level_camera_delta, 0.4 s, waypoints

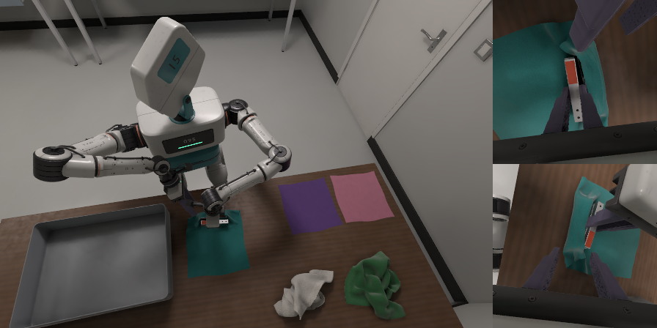R -167 1002 371, 38 88 -28, 21 -37 -90, 58. L -71 1053 326, 0 100 0, -5 0 100, 18. Base. Camera 1888, 5 86 51, 100 -6 0

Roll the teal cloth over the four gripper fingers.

R500500500 L500503500500500500515 B500500500
